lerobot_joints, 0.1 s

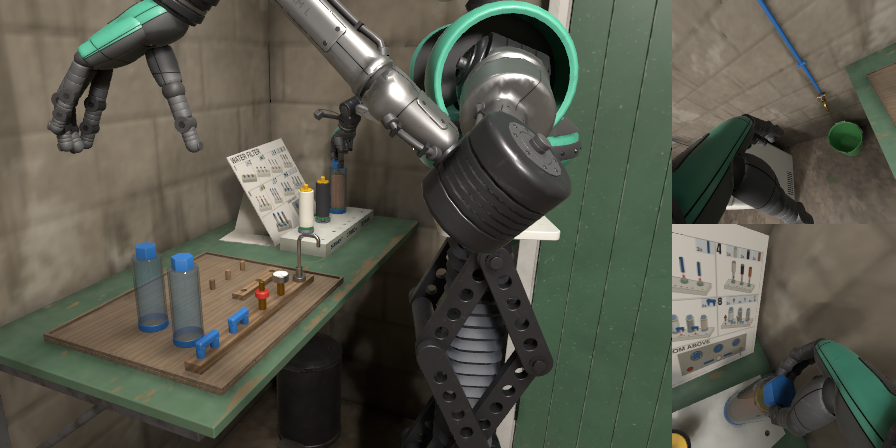R joints -8 53 41 73 24 -71 35, 297 -781 214, 1 -1 -100, 30 -95 1, 33, tips 13 24 125, 24 71 126, 7 72 125, -9 41 59, -21 40 54. L joints 21 70 16 112 71 -96 15, 418 426 462, 0 0 -100, -100 0 0, 96, tips 15 12 123, 21 -106 124, 4 -106 125, -13 -107 122, -28 -104 102. Torso joints 434. Base. Camera 173 944 542, 7 -95 -30, -100 -8 1
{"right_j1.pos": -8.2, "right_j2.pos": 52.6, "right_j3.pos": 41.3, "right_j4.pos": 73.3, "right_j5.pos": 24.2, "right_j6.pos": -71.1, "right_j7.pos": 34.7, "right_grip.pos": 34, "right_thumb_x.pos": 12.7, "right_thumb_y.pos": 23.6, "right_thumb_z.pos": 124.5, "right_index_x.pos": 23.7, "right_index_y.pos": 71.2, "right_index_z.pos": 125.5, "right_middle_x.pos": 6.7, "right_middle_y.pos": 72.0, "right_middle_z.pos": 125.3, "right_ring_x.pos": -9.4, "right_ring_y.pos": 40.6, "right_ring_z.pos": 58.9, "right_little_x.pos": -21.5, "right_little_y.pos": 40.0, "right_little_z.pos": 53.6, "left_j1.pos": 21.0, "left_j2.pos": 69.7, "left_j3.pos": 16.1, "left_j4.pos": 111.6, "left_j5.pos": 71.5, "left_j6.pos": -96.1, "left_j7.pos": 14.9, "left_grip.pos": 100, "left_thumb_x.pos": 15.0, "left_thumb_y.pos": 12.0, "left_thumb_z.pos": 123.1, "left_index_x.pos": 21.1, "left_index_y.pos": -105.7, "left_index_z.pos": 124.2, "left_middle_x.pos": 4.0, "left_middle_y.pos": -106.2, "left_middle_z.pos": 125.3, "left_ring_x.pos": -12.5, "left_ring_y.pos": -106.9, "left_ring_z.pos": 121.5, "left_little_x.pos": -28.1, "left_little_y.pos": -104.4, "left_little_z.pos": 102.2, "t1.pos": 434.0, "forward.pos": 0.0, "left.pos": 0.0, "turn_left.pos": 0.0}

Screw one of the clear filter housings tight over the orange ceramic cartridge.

{"right_j1.pos": -8.3, "right_j2.pos": 52.6, "right_j3.pos": 41.4, "right_j4.pos": 73.3, "right_j5.pos": 24.7, "right_j6.pos": -70.9, "right_j7.pos": 33.8, "right_grip.pos": 21, "right_thumb_x.pos": 14.7, "right_thumb_y.pos": 25.6, "right_thumb_z.pos": 124.5, "right_index_x.pos": 23.7, "right_index_y.pos": 71.3, "right_index_z.pos": 125.6, "right_middle_x.pos": 6.6, "right_middle_y.pos": 72.2, "right_middle_z.pos": 124.8, "right_ring_x.pos": -10.0, "right_ring_y.pos": 40.7, "right_ring_z.pos": 63.2, "right_little_x.pos": -21.2, "right_little_y.pos": 39.7, "right_little_z.pos": 57.2, "left_j1.pos": 21.0, "left_j2.pos": 69.7, "left_j3.pos": 16.1, "left_j4.pos": 111.6, "left_j5.pos": 71.5, "left_j6.pos": -96.1, "left_j7.pos": 14.9, "left_grip.pos": 100, "left_thumb_x.pos": 15.0, "left_thumb_y.pos": 12.0, "left_thumb_z.pos": 123.1, "left_index_x.pos": 21.1, "left_index_y.pos": -105.7, "left_index_z.pos": 124.2, "left_middle_x.pos": 4.0, "left_middle_y.pos": -106.2, "left_middle_z.pos": 125.3, "left_ring_x.pos": -12.5, "left_ring_y.pos": -106.9, "left_ring_z.pos": 121.5, "left_little_x.pos": -28.1, "left_little_y.pos": -104.4, "left_little_z.pos": 102.2, "t1.pos": 433.8, "forward.pos": -0.1, "left.pos": 0.0, "turn_left.pos": 0.0}
